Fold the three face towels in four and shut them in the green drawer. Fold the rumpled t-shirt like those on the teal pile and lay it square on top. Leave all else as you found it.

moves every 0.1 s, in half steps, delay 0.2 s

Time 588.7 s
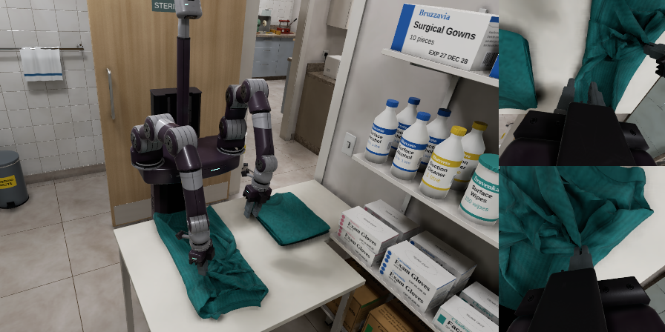C528 R489736475511599502471505404002e463617500 L527701521486599496415486450028e518590563

R498510477498486500500
R499510475498488498500
R498510477498488498500
R497506483498490500500
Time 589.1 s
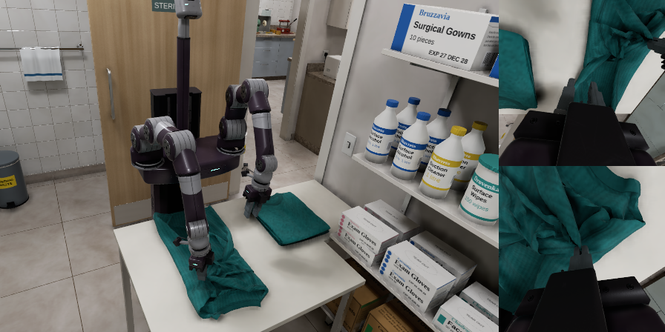C528 R489738470511599503482505402002e461621497 L527701521486599496415486450028e518590563

R498504489498494500500
hold
hold
R498498502
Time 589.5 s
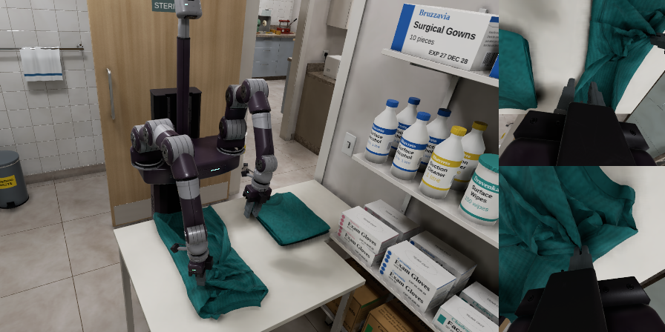C528 R489740467512599503487504401002e461623495 L527701521486599496415486450028e518590563

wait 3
R500498502500498500500
hold
R499502504
R501506504
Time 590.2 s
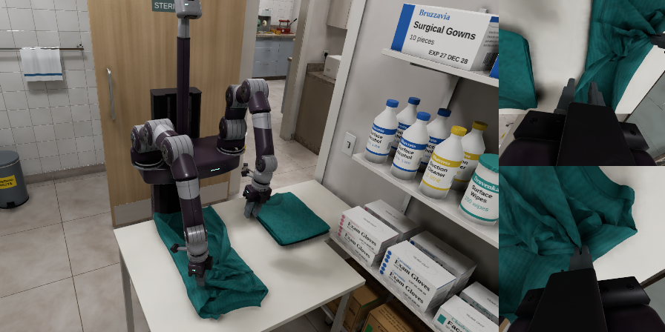C528 R489740467512599503487504401002e461623495 L527701521486599496415486450028e518590563

R503512507
R503514507
R503512507500500502500
R503508505
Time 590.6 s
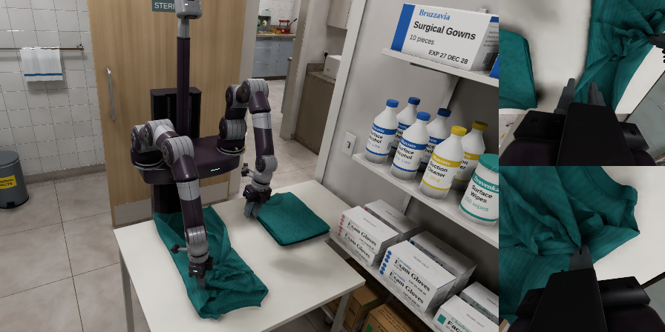C528 R489742468511599503488504401002e462625495 L527701521486599496415486450028e518590563

hold
hold
hold
R498498502500500500522
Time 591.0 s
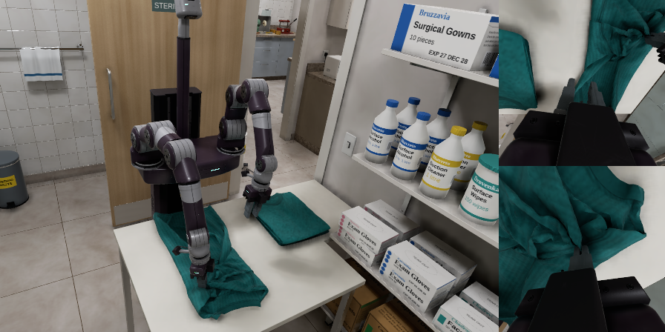C528 R490743468511599503487504401002e462626495 L527701521486599496415486450028e518590563

hold
hold
R500498502
hold
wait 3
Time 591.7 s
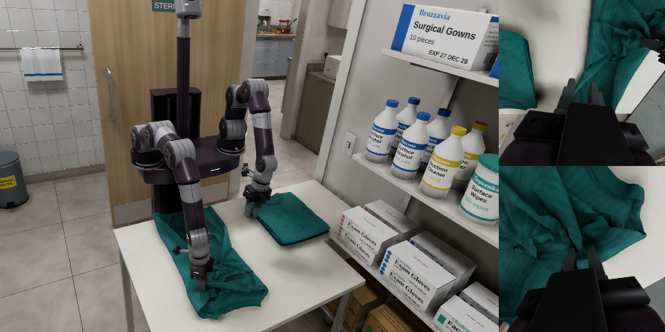C528 R490743468511599503487504401024e462626495 L527701521486599496415486450028e518590563

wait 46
R498488502500502498500 L500498502500500500540
R496478501500504498500 L500498502500500500540
R492466500500506500500 L498498502500500500540
R490460498502506500500 L498498502500500500533
R490456498502508500500
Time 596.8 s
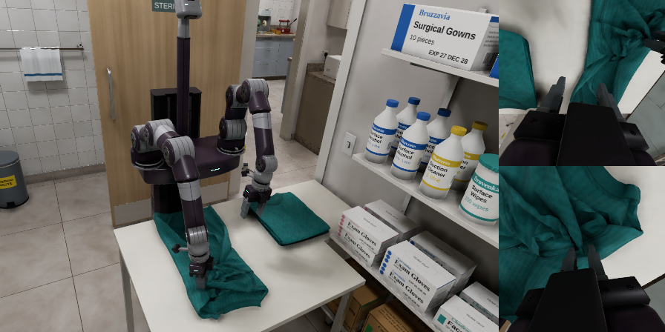C528 R489739468511599503485504401024e461623496 L527701521486599496415486450070e518590563

R490456500502512500500 L500500502
R487458504502520502500
R482458507505528505500
R478458510505532505500 L500500500500500498500
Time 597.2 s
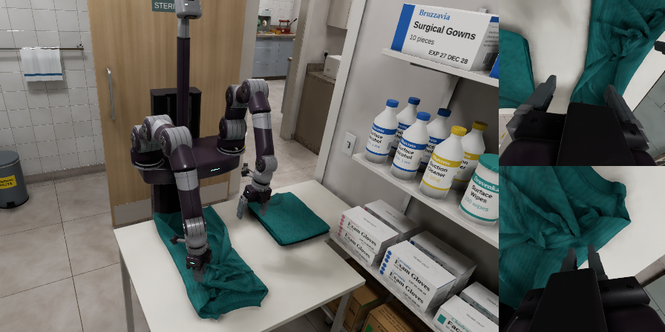C528 R486730468511599503475506403024e459615497 L527701521486599496415486450094e518590563

R475458516506532503500
R470458521506534503500 L500502500502500498500
R467460522507534505500 L502502498
R467460524507532505500 L502502498
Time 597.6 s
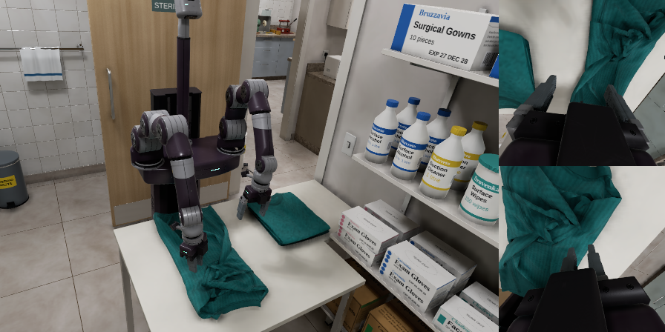C528 R482722470510599504455508411024e456608499 L527701520487599497415487450094e518590562

R467460526505532505500 L502502498
R464458528506532503500 L500502498500500498500
R462458529507532503500 L500502498
R464460528507534505500 L500502498502500498500
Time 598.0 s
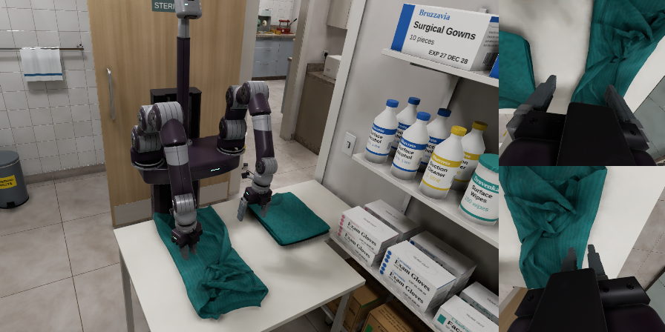C528 R474712476508599506431510428024e449597505 L528702519488599498414488450094e518591561

R467462526505532505500 L502504498
R474468520506524503500
R483478513504516503500 L500500500
R492488509502510502500
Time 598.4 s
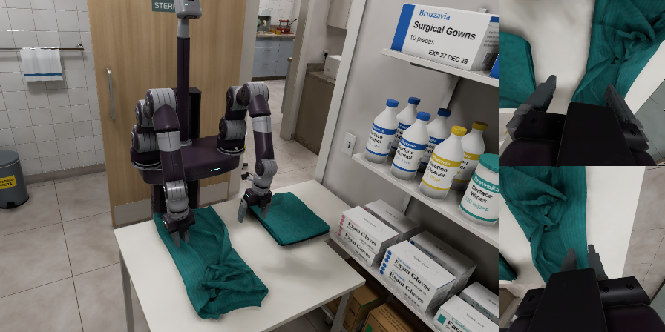C528 R467705481507599508418511444024e445591508 L528703519488599499414489449094e518592560

hold
hold
hold
B497500500
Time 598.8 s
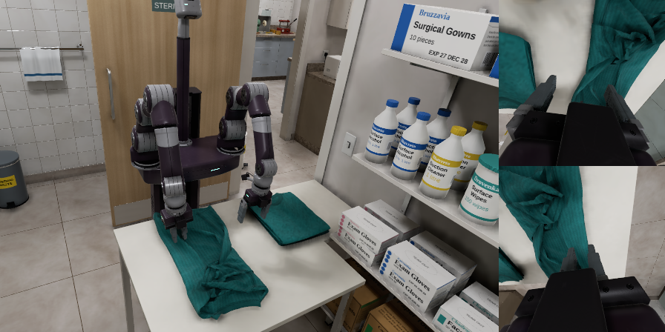C528 R466703482507599509414511450024e443588510 L528703519488599499414489449094e518592560

B489500500
B478499500
B466498500
B456498500
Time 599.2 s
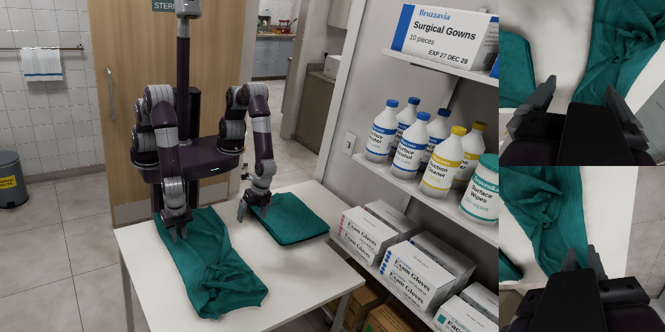C528 R464704485506599510414511450024e441588514 L526704522488599499414489449094e516592564

B448498500
B442498500
B437498500
B436497501
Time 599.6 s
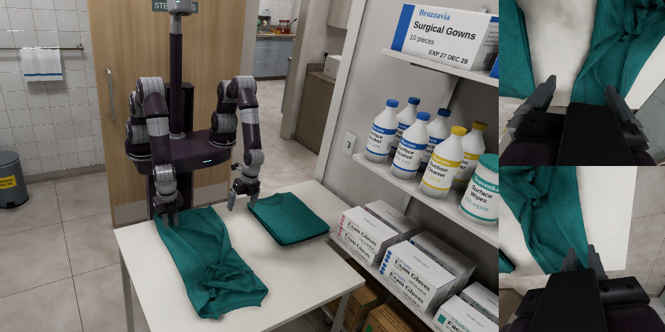C528 R451703505507599510414511450024e429588533 L514703541488599499414489449094e504592582

B435497501
R498498502 B438498500
B443498500
B449498500
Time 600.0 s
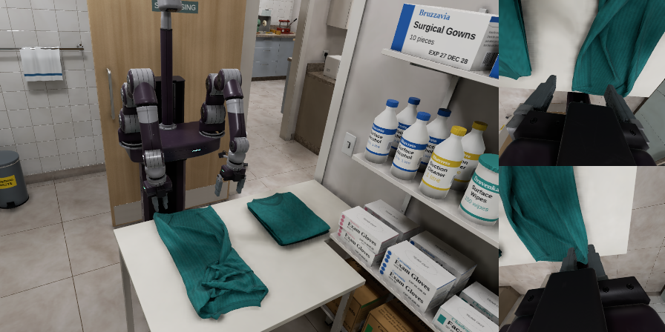C528 R436703528507599509414511450024e414588556 L498703565489599499414489449094e489592606

B459498500
B468499500
B480499500
B491500500
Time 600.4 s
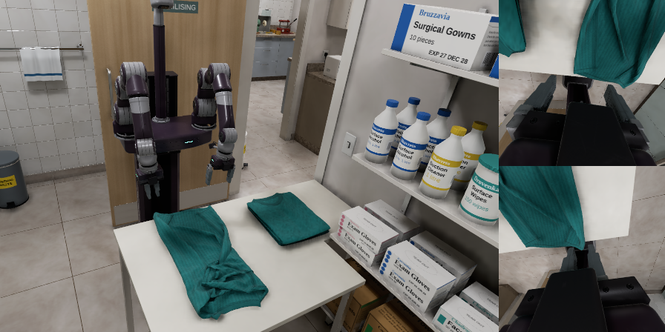C528 R426703544507599509414511449024e404588572 L488703581489599499414489449094e479592621

hold
hold
hold
hold
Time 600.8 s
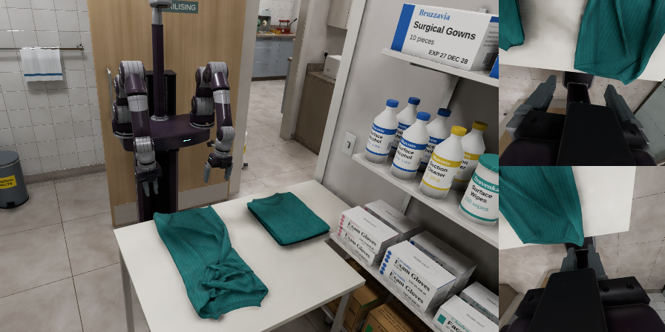C528 R425703546507599509414511450024e403588574 L487703583488599499414489449094e478592623

hold
hold
hold
hold
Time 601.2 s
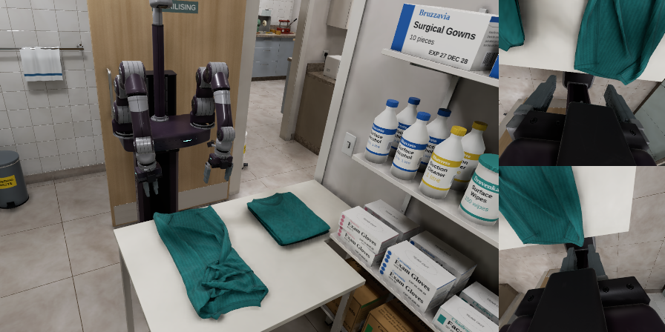C528 R425703546507599509414511450024e403588574 L487703583488599499414489449094e478592624

R504514513502500500506 L490514500500500502460
R509530528502500498500 L480530500500500502460
R515546541505500497500 L467546500499500504460
R519558550507500497500 L460558499499500506476
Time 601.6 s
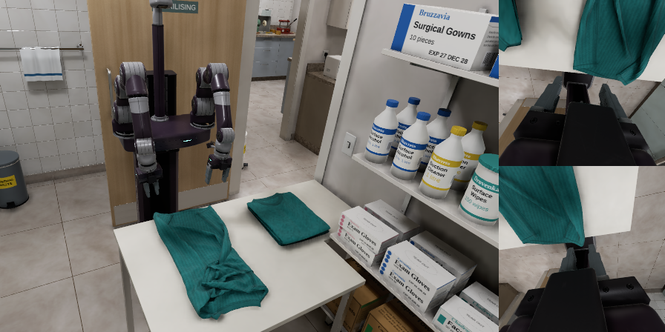C528 R426707548507599511414511450030e404590573 L485707582487599499414489449054e477594622

R521562553507500497500 L460564497499502506500
R519560548507500497500 L462562495499502506500
R519556540507500497500 L466556496499500506500
R519552530505500497500 L472552495499500506500
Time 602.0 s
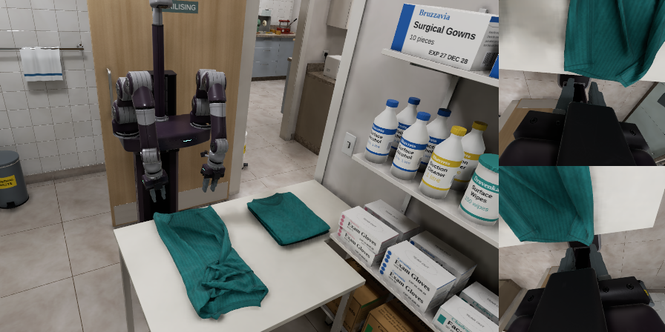C528 R430720559508598516415515450030e411599570 L477720581483599499415485450030e476603615

R516546521503500496500 L481546494499500506500
R515542517503500496500 L485544495
R514538515504500499500 L487540493497500504500
R512536512 L489536494
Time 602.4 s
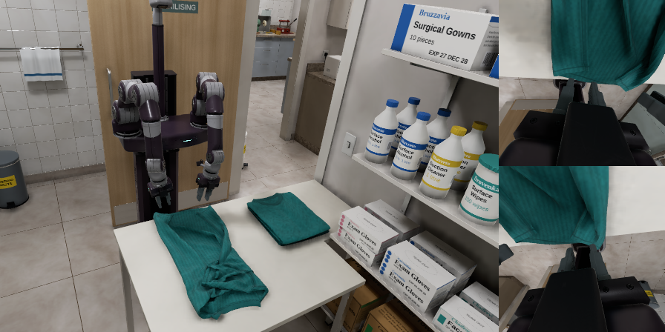C528 R434731564510598519415518451030e417608568 L472731580480598500415482450030e476612610

R512534510502498498500 L489536496500500502500
R510532512502498498500 L489534496499500504500
R508526510502500498500 L493526497
R507518505 L494518499
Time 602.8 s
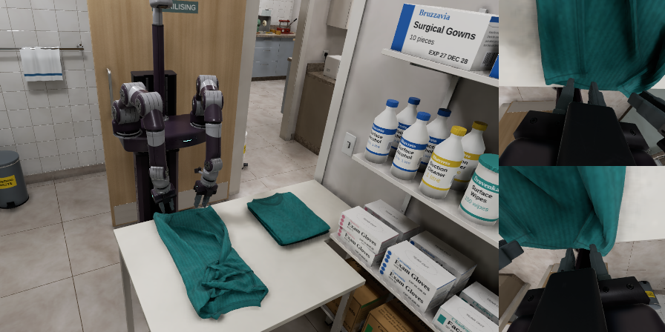C528 R437740566510597522415520450030e420616567 L470740578477597499416480450030e476620606

R503508505 L496508501
hold
hold
R500498502500500498500 L498502502500498498500
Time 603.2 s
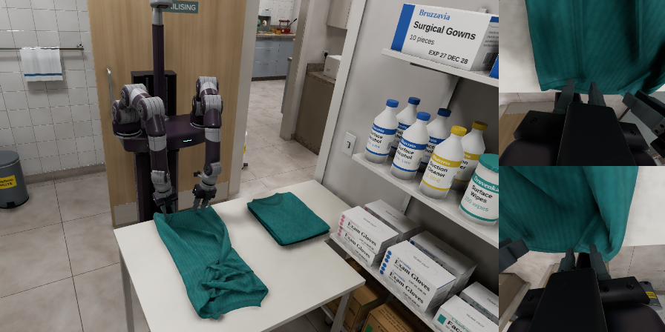C528 R438742567510597522415520451030e421619567 L469742578477597499416479450030e475623606

L498506502501498494500
R498498500503500496500 L498508502503496493500
R498498500503500494500 L498510502504494491500
L495512503504492489500
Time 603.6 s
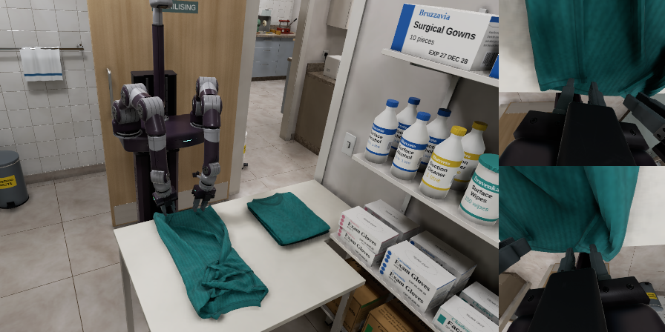C528 R438742567512597523416522451030e420619566 L469744578480598500416483449030e474623605

R499498504501500496500 L495510503504492489500
R499498504503500494500 L497512506504494489500
L497512504504494489500
R498498500501500496500 L498508502503494493500
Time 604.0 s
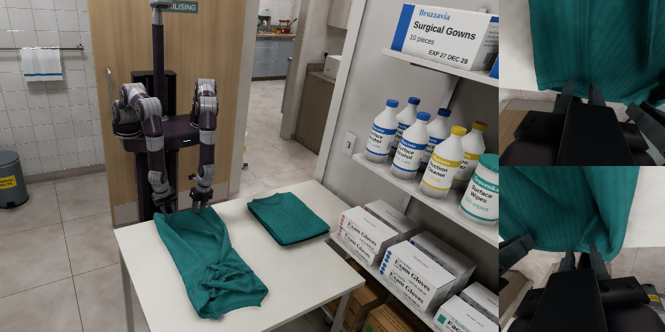C528 R438742567515596525417526451030e419620566 L468747578488599502418492444030e471624602

L498504502501496494500
L498502502
hold
hold
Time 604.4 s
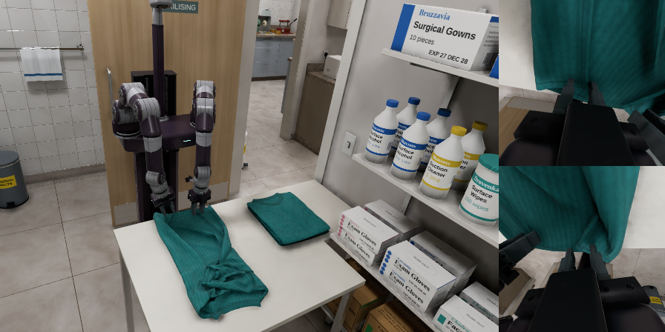C528 R438742566517595525417528451030e418620565 L468748578493600503419496441030e469625600

L500498502500500500470
hold
hold
hold
hold
